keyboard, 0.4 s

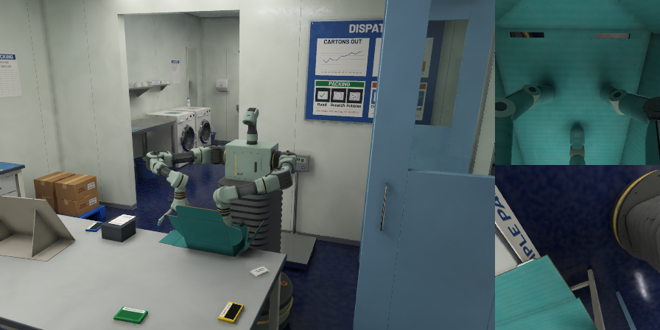R -331 794 1742, 0 100 0, 95 0 30, 142, tips 0 -109 127, 94 54 130, -94 55 130. L -99 801 1555, 0 100 0, 21 0 -98, 56, tips 0 36 146, 31 -18 146, -30 -18 146. Base. Camera 1619, 0 26 97, 100 -1 0

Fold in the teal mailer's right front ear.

R> d20 f6 s19 q7 middle -1 0 0 L> z8 middle -1 0 0
